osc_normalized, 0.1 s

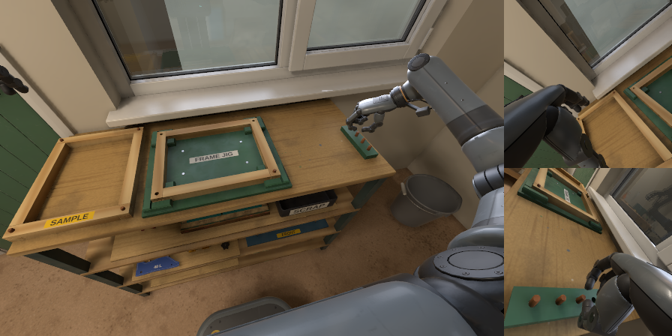R 569 -514 39, 3 4 -100, 56 83 5, 6, tips 17 30 107, 25 62 108, 6 43 75, -13 40 66. L 511 327 305, 0 0 -100, -100 0 0, 96, tips 17 13 122, 29 -106 123, 6 -107 125, -18 -107 121. Base. Head -14 50. Camera 125 -18 489, 62 -15 -77, -24 -97 0

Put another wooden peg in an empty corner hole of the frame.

[0.000, 0.000, -0.036, 0.000, 0.000, 0.000, 0.88, 0.000, 0.000, 0.000, 0.000, 0.000, 0.000, 0.000, 0.000, 0.000, 0.000, 0.000, 0.000, 0.000, 0.000, 0.000, 0.000, 0.000, 0.000, -1.00, 0.000, 0.000, 0.000, 0.000, 0.000, 0.000, 0.000, 0.000, 0.000, 0.000, 0.000, 0.000, 0.000, 0.000, 0.000, 0.000, 0.000]
